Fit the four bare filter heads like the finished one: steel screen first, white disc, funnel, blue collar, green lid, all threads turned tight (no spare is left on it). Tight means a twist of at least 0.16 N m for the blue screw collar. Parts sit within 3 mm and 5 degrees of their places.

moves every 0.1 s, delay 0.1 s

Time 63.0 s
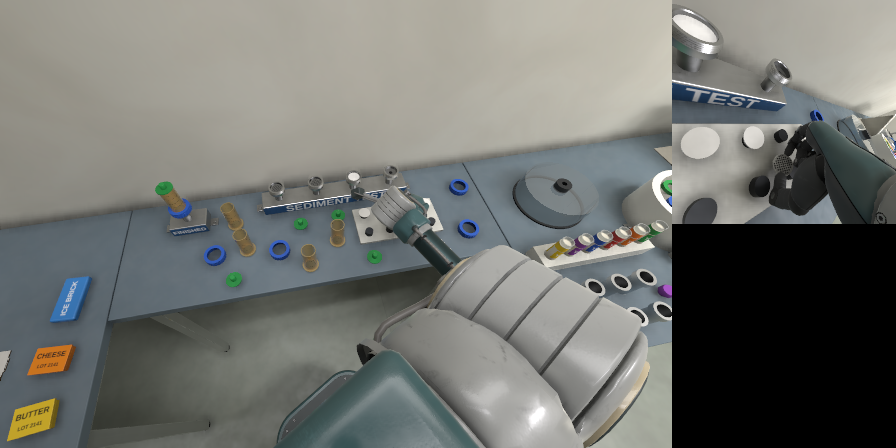C558 R547672360514599495554496584015t517525607i517567608m506543569r490540561l479539556e573623271 E462558

R499492499t499501499i500496499
R499495499m500501500l500501500
Rm500500501
R500499500
hold
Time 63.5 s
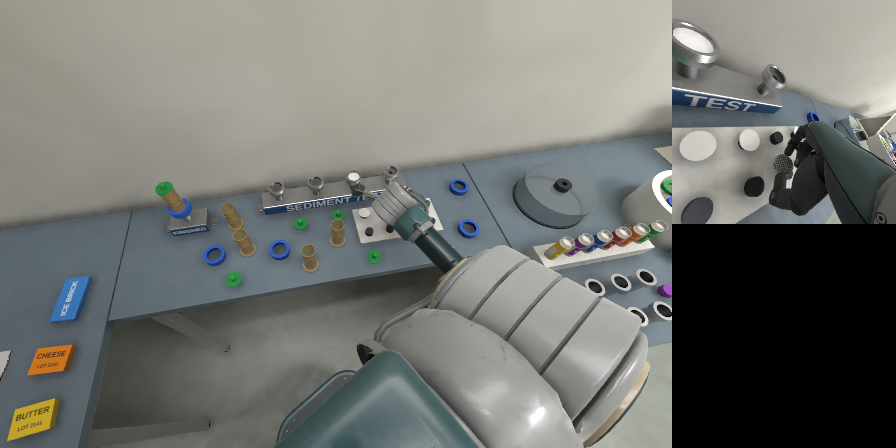C558 R547669360514599495554496584015t517525607i517567608m506544568r490541560l479541554e573623271 E462558

hold
R499490501501500501500
R499480505502500502500
R497471514503500506500
R495467523505500510500
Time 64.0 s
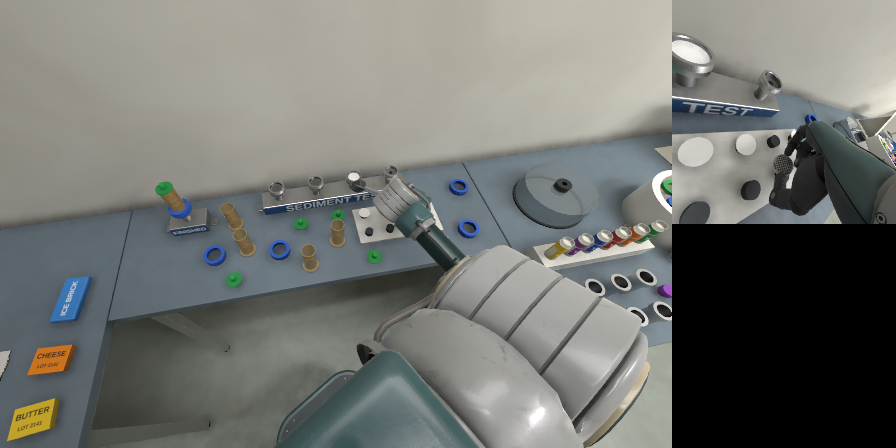C558 R547664362512599497554496584015t517525607i517567608m506544568r490541560l479541555e573622273 E462558

R493468530507499513500e500497516
R493473533508499514500e499497516
R493479535508500515500e495499516
R493483536509500515500
R493487535508500514500
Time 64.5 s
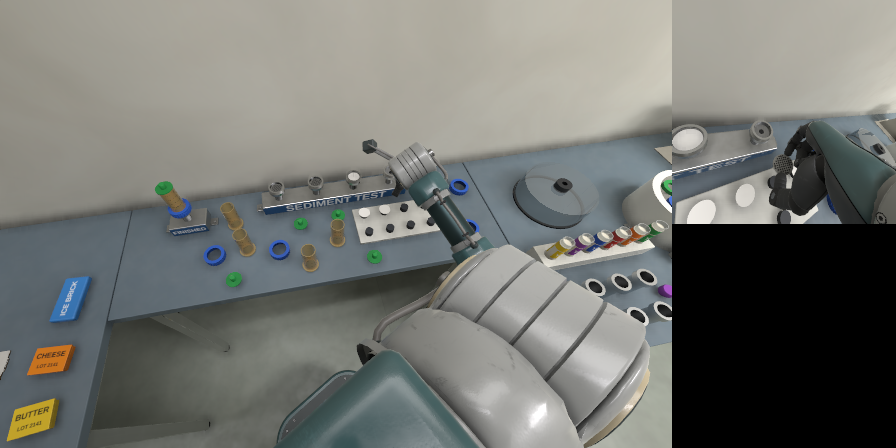C558 R542650379488599509555499584015t517525607i517567608m506544568r490541560l479541555e571621281 E462558

R493491532507500513500
R494498524506500509500
R496503515504500505500
R498503506
hold
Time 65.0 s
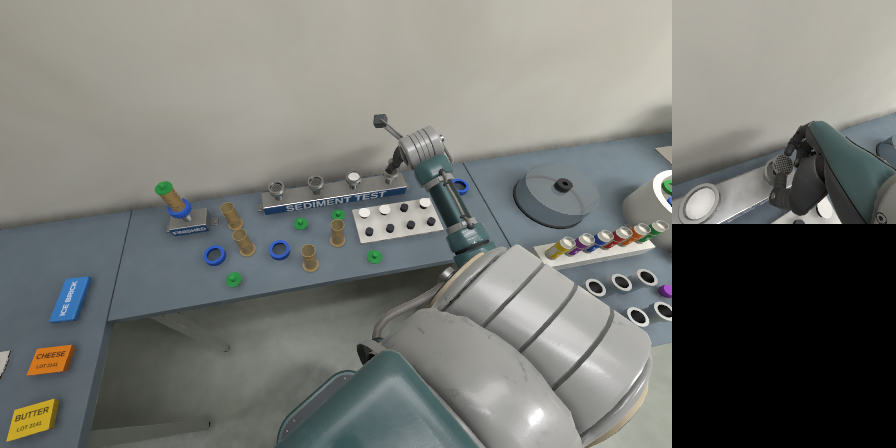C558 R539648393472594519554500584015t517525607i517567608m506544568r490541560l479541555e567622286 E462558

hold
hold
hold
R500504499
R500509498
R500513498
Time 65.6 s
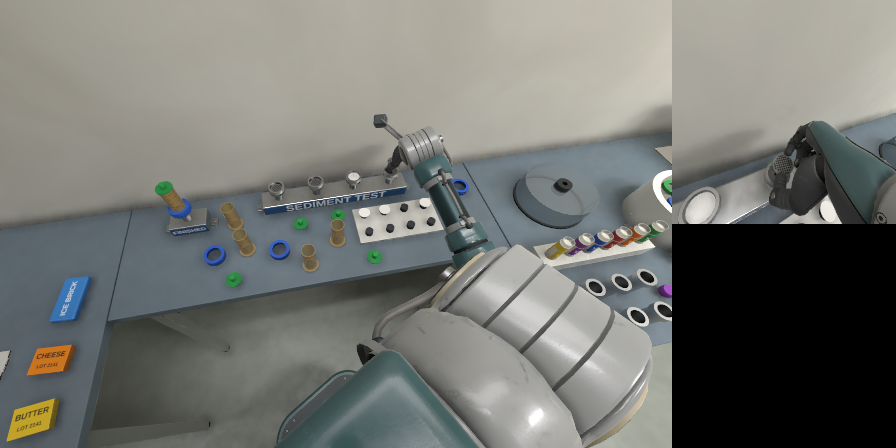C558 R539650393472594519555500584015t517525607i517567608m506544568r490541560l479541555e567622285 E462558

R500513498
R500511499
R500508499
R500506499
R500503498
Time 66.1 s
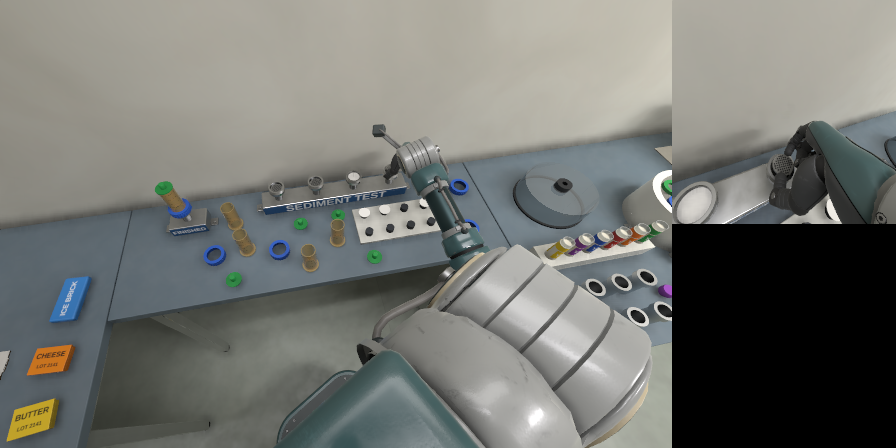C558 R539656393472594519554500584015t517525607i517567608m506544568r490541560l479541555e565623284 E462558

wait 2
R499499499
hold
Ri501497498
Rt500501500i500499500
R500499499500501500500t500499500i500501500
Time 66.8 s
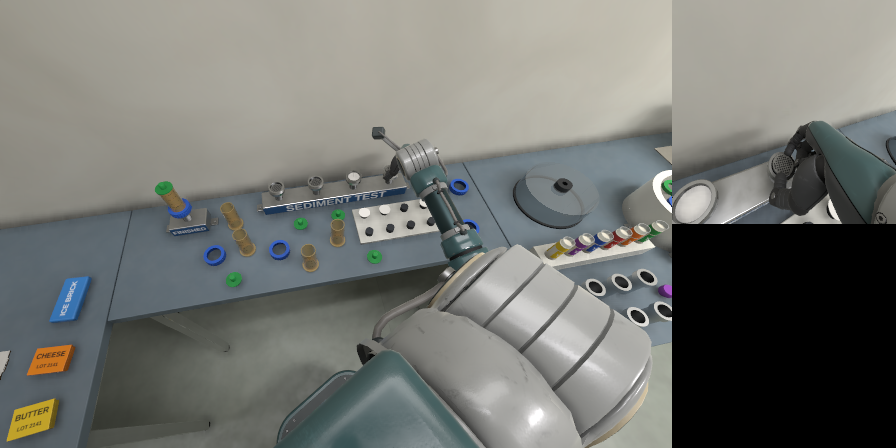C558 R539657393472594519554500584015t517525607i517567608m506544568r490541560l479541555e565624284 E462558

Rt500498500i500502500
Rt500497500i500504500m500500501r500500501
Rt499492500i499509499m500500503r500500502l500499502
R500498498t498491502i498510500m500500504l500498503
R500495498t499494501m500500504r500500502l500499504
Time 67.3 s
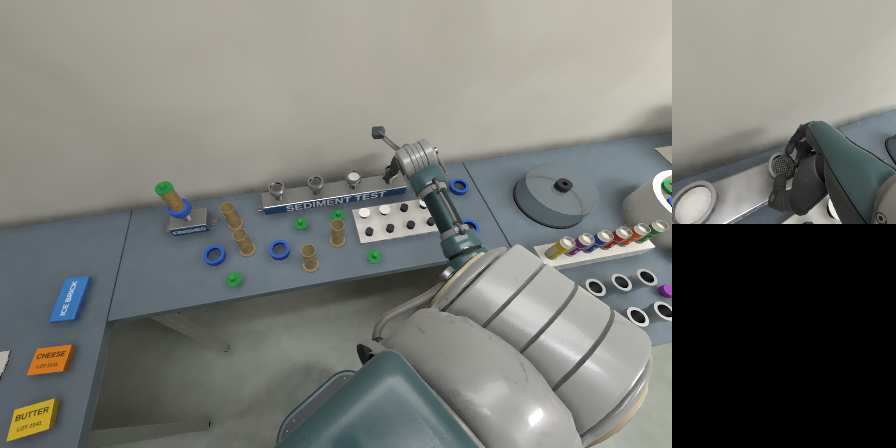C558 R539656393472594519555500583025t516519607i517574608m506543570r490541561l478540556e565624284 E462558

R500489498m500500503r500500502
R499479495499500499500i500501500m500500502e508494505
R498470490498499497500r499500502
R496463482496498493500
R494462474494497490500r500500502
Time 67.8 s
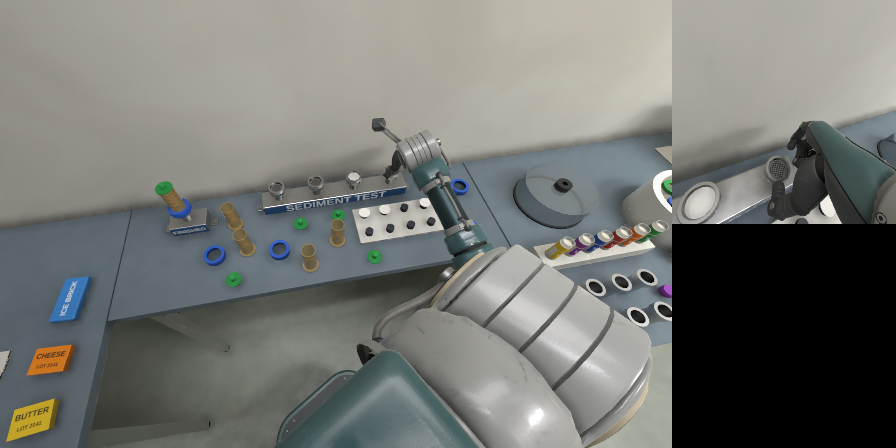C558 R539647390474595517555500584031t516515608i516579608m506543574r490541564l478539559e569621286 E462558

R492471468492497487500
R491486465491496486500r500499501
R492509467492497488500
R493529473494497491500
R495543481496498494500e501505485
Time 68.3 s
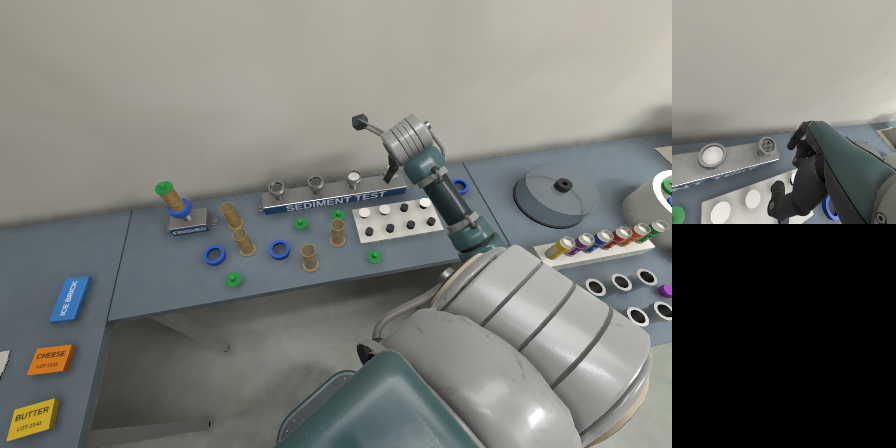C558 R536641374495600504550499587031t516515608i516579608m506543574r490540566l478539559e572619285 E462558

R497547488497499496500e500505485
R499547492e497506486
R499543495e495507488
R499534497
R499523498
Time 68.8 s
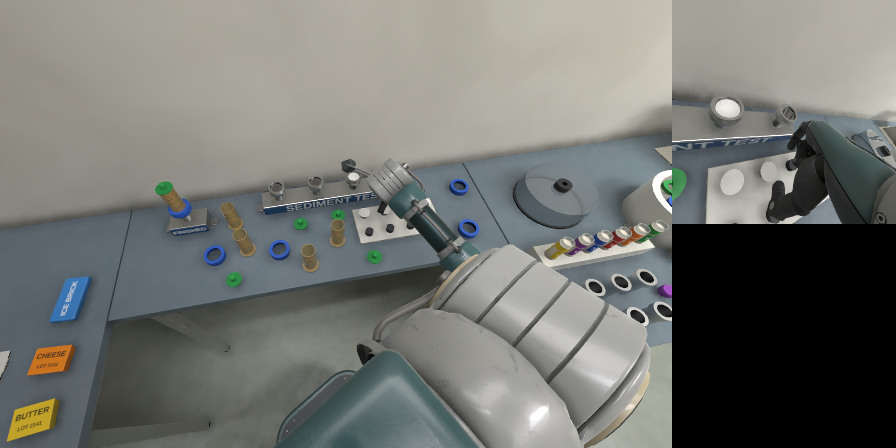C558 R535665370500600500549500587031t516515608i516579608m506543574r490540566l478539559e570623279 E462558

R499512499
hold
hold
hold
hold
R500504499t501505498i501495499
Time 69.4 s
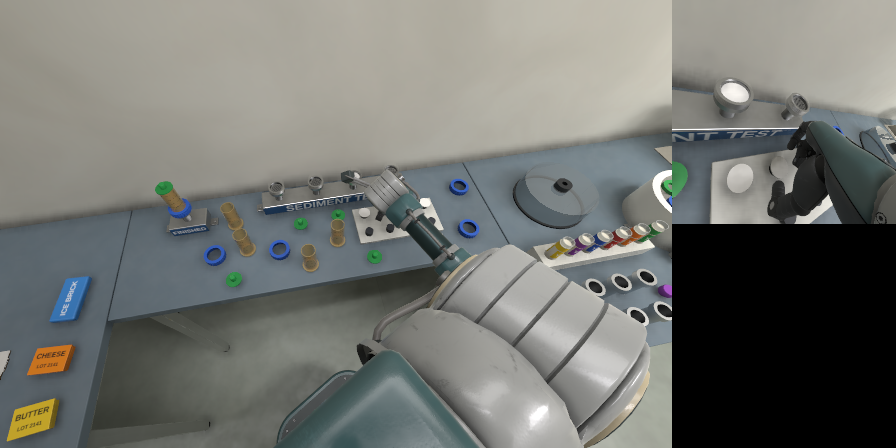C558 R534669370500600500549500587031t516515608i516579608m506543574r490540566l478539559e569623278 E462558

R500509499
R499508499t500504499
R499504499t500504500i500495500
Ri500495500
R500500499i500495500
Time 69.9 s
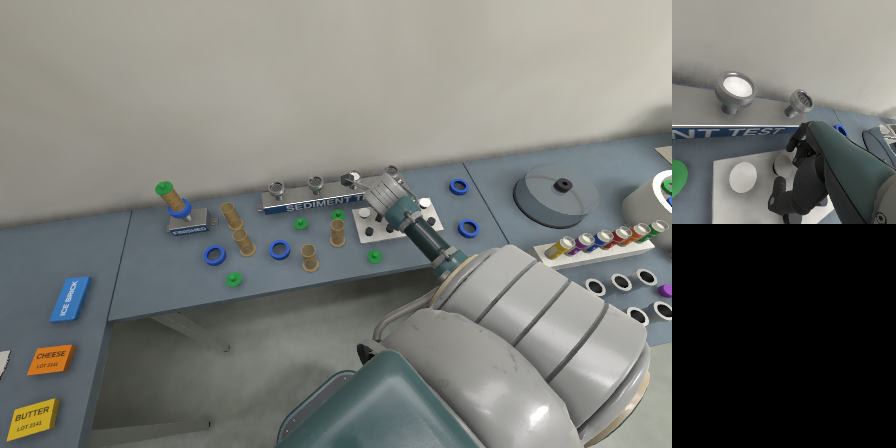C558 R534672370500600500549500587022t516521606i517572607m506543574r490540566l478539559e568624277 E462558

Rt500502500i500495500
Rt500502500i500495500
Rt501503500i501495500
Rt501504500i501495500
Rt500501499i500498499
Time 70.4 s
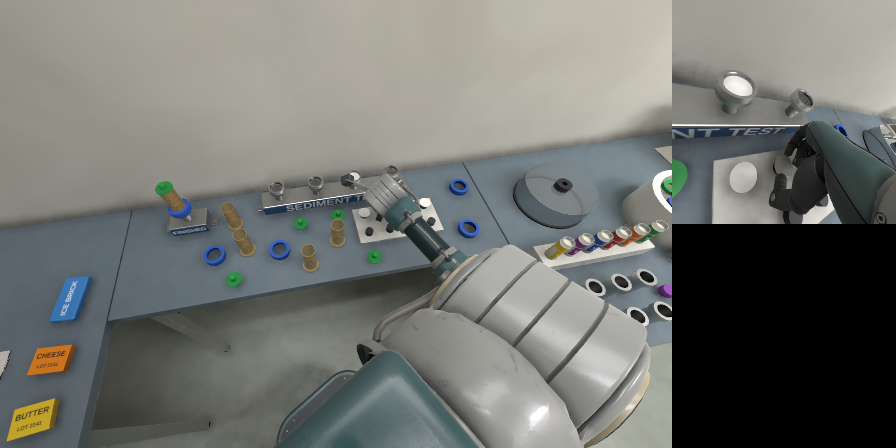C558 R534672370500600500549500587016t517524607i517566608m506543574r490540566l478539559e568624278 E462558

R500499499t500503498i500497498m500500497r500500497l501500498
R500495499
R500488499t500505499i501494498m500500497r500500497l501501497
R500476499t500504499m500500497r500500497
R500464499i501494498m500500497l500500498
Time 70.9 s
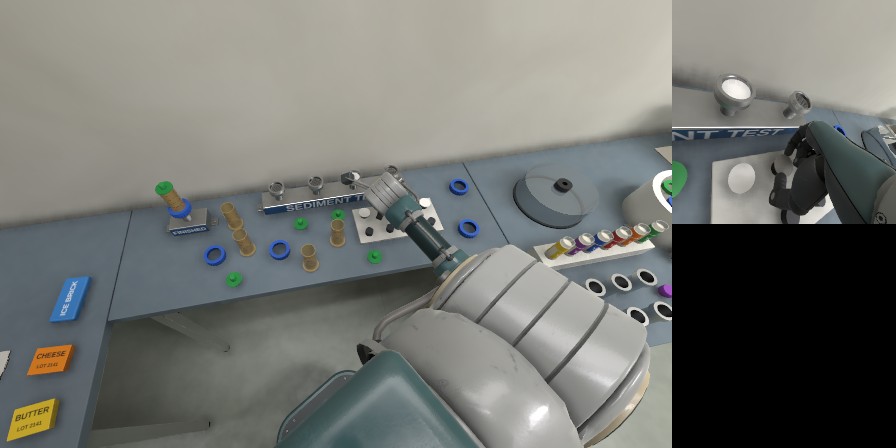C558 R535669370500600500549500587015t517525607i517567608m506543571r490540563l479540556e569623278 E462558

R500454501m500500497r500500497l500500498e509490513
R501450502500499500500
R501448504500497500500m500500497r500501498l500501498
R501448505500496500500
R502448509500496500500
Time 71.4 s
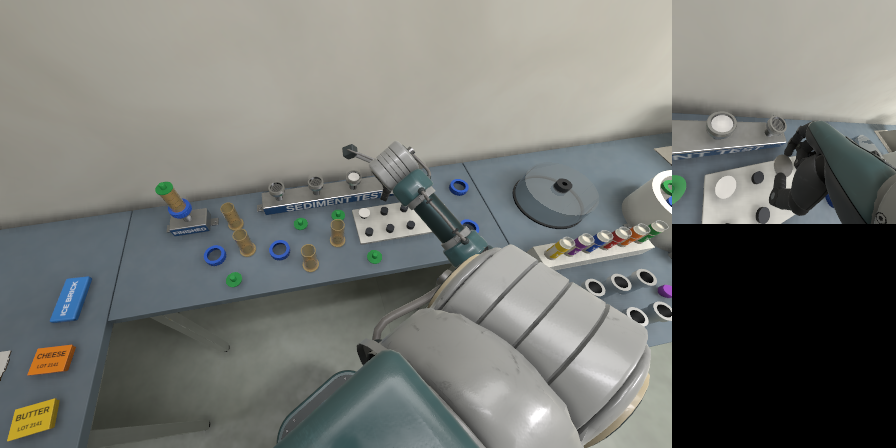C558 R535645371499600500546500589015t517525607i517566608m506544566r490540559l478541553e573618286 E462558

R503450512500494499500m500501499r500501499l500501499
R503453519500491499500e507479529
R505461525500488500500e508478528
R506483531500486500500r500501499
R506506532500485500500
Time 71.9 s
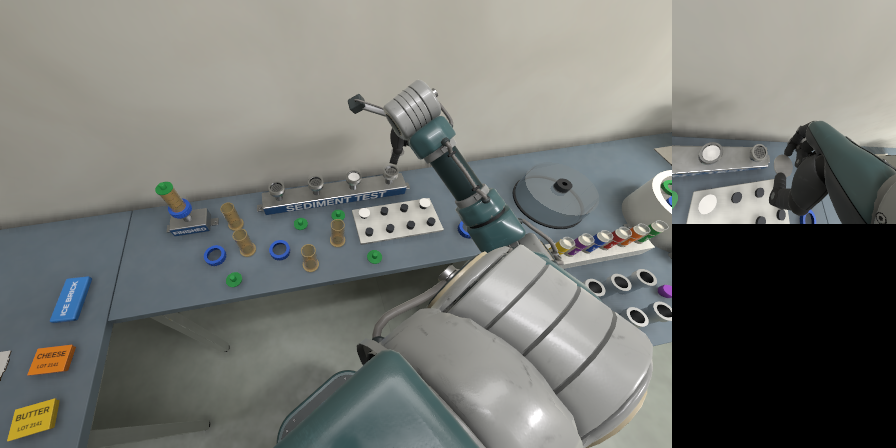C558 R537622382500600500532500595016t517525607i517566608m506544564r490541558l478542552e576609300 E462558

R505528527500488500500
R504542519501492501500
R502548510501496501500
R500545505501498500500
R499536501
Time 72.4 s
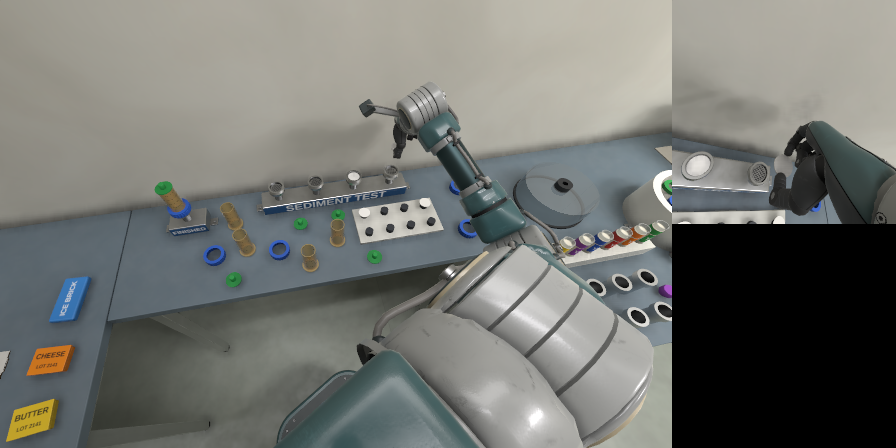C558 R539639393500600499517501599016t517525607i517566608m506544564r490542557l478542552e574611297 E462558

R500525499
R500513499
hold
hold
hold
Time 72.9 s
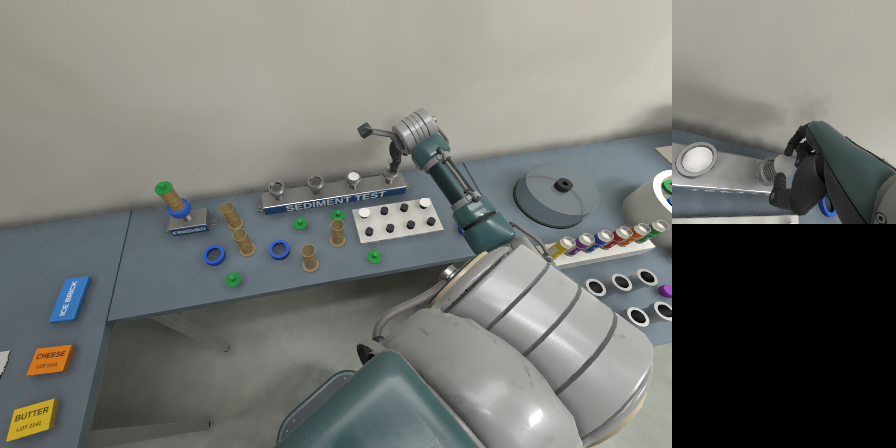C558 R539648393500600500516500599016t517525607i517566608m506544564r490542557l478542552e573613296 E462558

hold
R500504498
R500509498
R500513498
R500513499
R500512498
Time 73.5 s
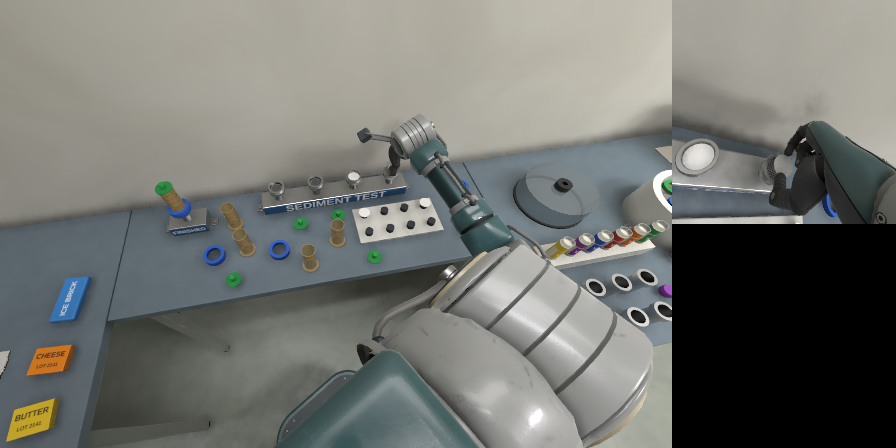C558 R539653393500600500516500599016t517525607i517566608m506544564r490542557l478542552e572615294 E462558

R500509498
R500505498
R500503499
Rt499504498
hold
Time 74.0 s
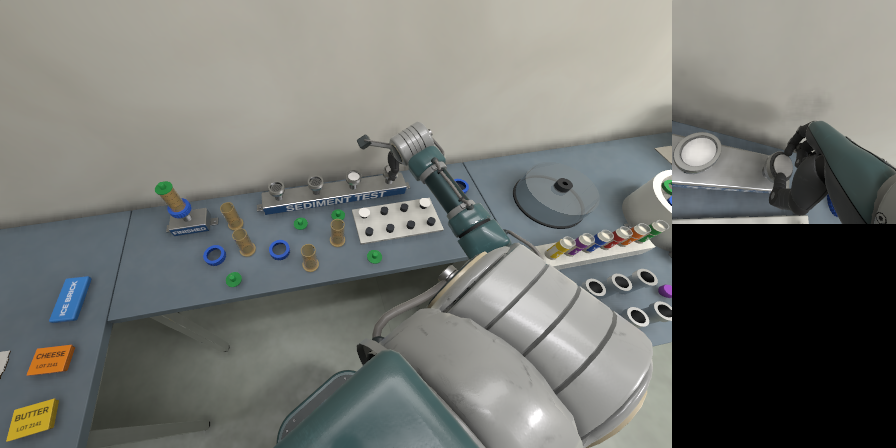C558 R539656393500600500516500599016t517525607i517566608m506544564r490542557l478542552e571615294 E462558

hold
Rt500502499i501497499
R499499499500501500500t501500500i500499500
Rt501499500i500501500
Rt500498500i500502500
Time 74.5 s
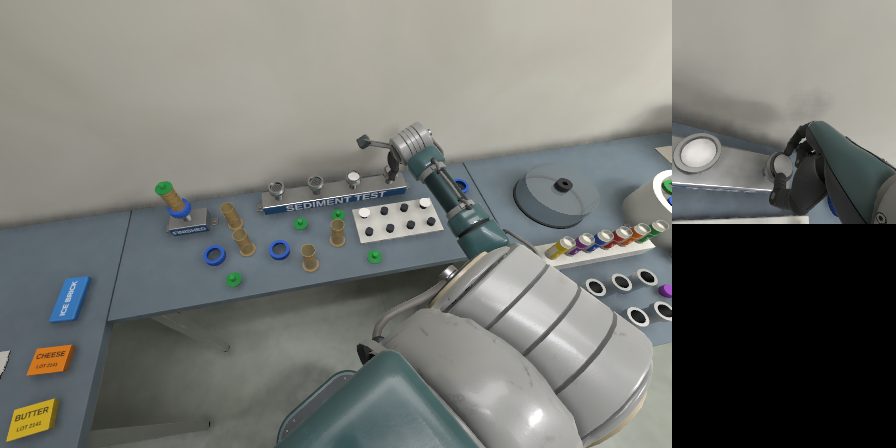C558 R539656393500600500517500599016t517524607i517567608m506544564r490542557l478542552e571616294 E462558

Rt499497500i499503500
R500498498t499493500i499508499m500499504r500499504l500499502
R500494498t499491501i499511500m500500506l501498505
R499489497501501500500t499494500i499508500m500500506l500499504
R495483492501504500500m500500505r500500502l500500503
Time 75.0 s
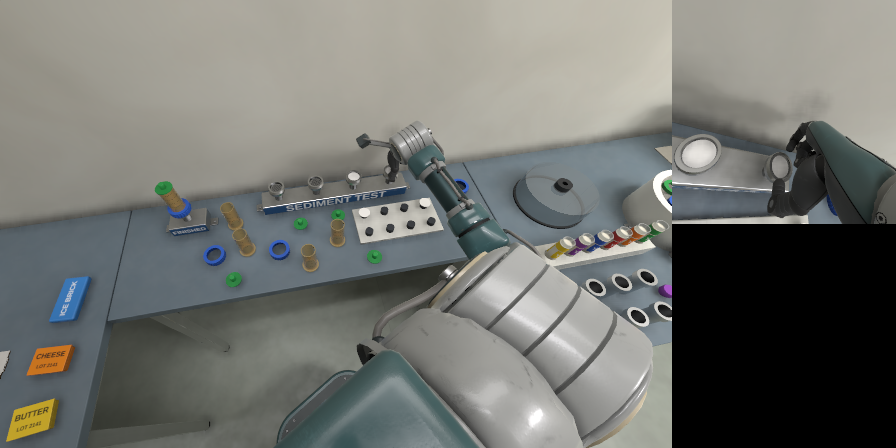C558 R539654393500600500517500598031t516515608i516578608m506544570r490541561l478540556e571615294 E462558

R490482484500508500500m500499504r500500502l500500502e498502498
R484488476500513500500e492507495
R480497471499516500500m500500501r500500502
R478505469499518500500r500500502l501500501
R478509470500518500500
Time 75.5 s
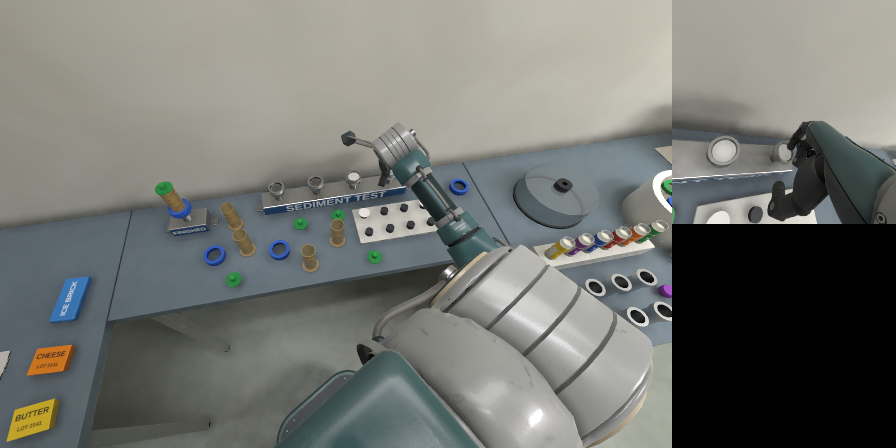C558 R531651381500600500540500592031t516515607i516578608m506543574r490541564l478540558e566621290 E462558

R478517469500517500500r500500502l500499501
R478523469499517500500r500499501l500499501
R481529473499514500500r500499501
R485532480500509500500
R492528488500504500500e494505490
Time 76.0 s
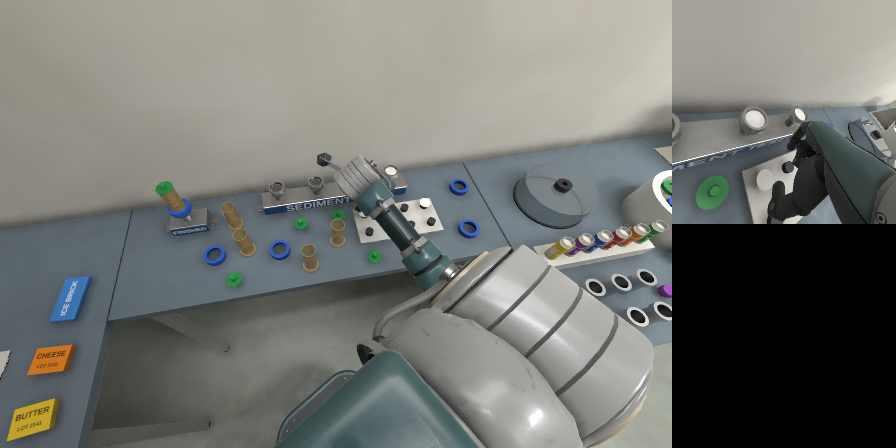C558 R521663368500600500563500578031t516515607i516578608m506543574r490540566l479539560e554629282 E462558

R497521494
R499511498
R499504498500500500500
hold
hold
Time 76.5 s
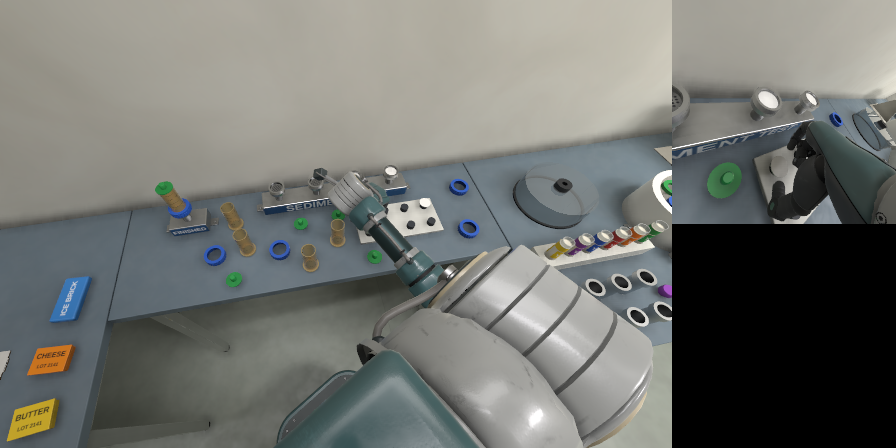C558 R520669367500600500564500577031t516515607i516578608m506543574r490540566l479539560e554630280 E462558

hold
R500504499t501505499i501496499
R500509500
R500508499
R500504499t500504500i500495500
Rt500503500
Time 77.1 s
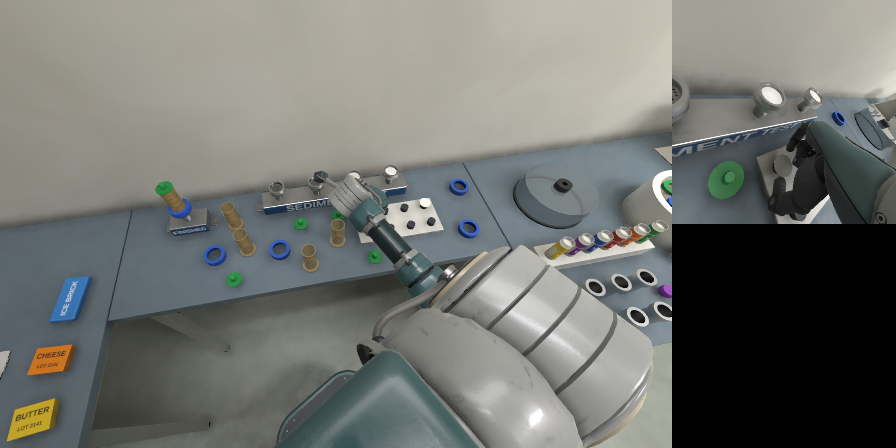C558 R520672367500600500563500577024t516520607i517574607m506543574r490540566l479539560e553630279 E462558

Ri500495500
Rt501502500i501495500
Ri501495500
Rt501503500i501495500
Rt500504500i500495501
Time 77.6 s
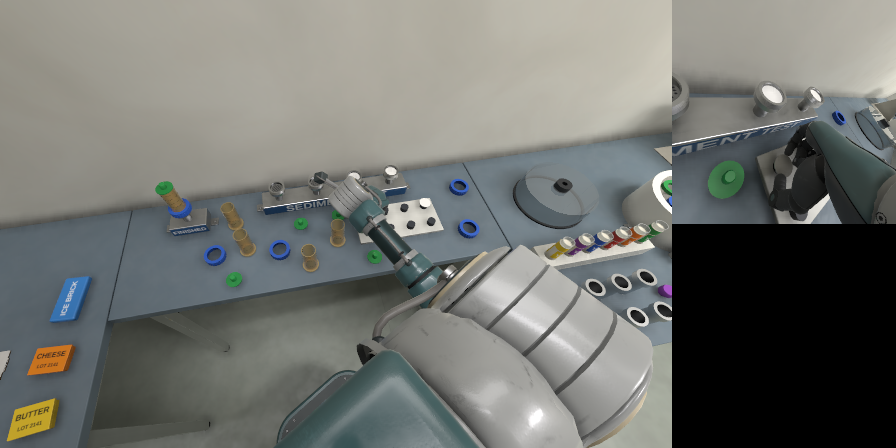C558 R520672367500600500563500577016t517523607i518566608m506543574r490540566l479539560e553630279 E462558

Rt500500499i500499500
R500499499t500503498i500497498m500500499r500500498l500500499
R500495499m500500497r500500497l501500497
R499488499t500505499i501495498r500500497
R497476500500499500500t500503499m500500497r500500497l501501497
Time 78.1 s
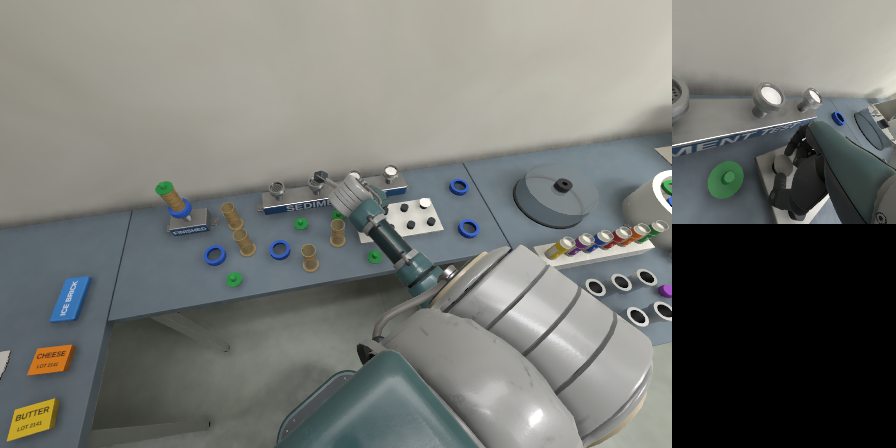C558 R520670367500600500564500577016t517525607i517567608m506543571r490540563l479539557e553630280 E462558

R493466502500497500500m500500497r500500497
R483461507500493500500m500500497r500500497l500500498
R474461511500488500500m500500497r500500497l500500498e494493526
R466467515500484500500e492491529
R464474516500483500500t499503498m500500497r500501498l500501498
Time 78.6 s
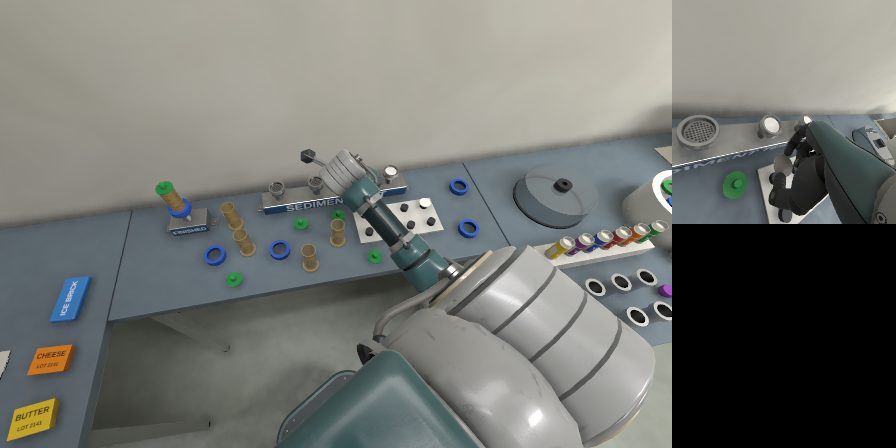C558 R510652372500600500550500586015t518525607i518567608m506544567r491540559l479540554e551627290 E462558

R462481517500482500500
R461486517501482500500
R462492516501483500500m500501499r499501499l500501499
R464497515500485500500
R472502511500489501500
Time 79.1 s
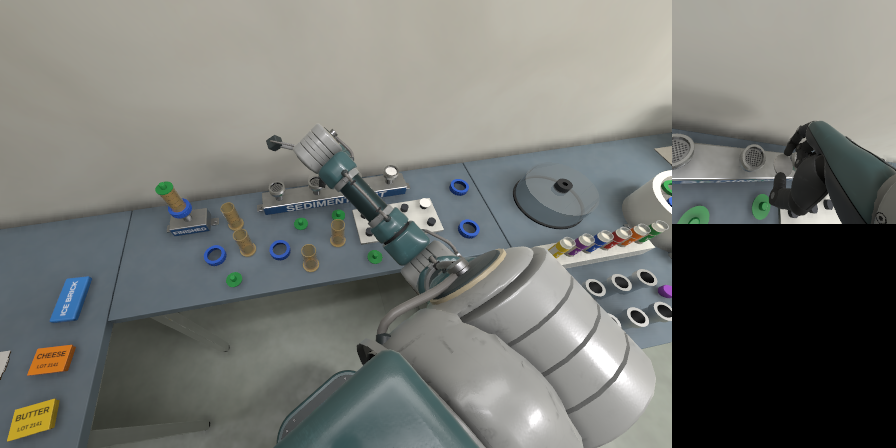C558 R490647381501600500522500598016t517525607i518567608m506544564r490541557l478541552e542623301 E462558

R482505507501494501500
R492504502
R498501500
R500500499500500500500
hold
hold
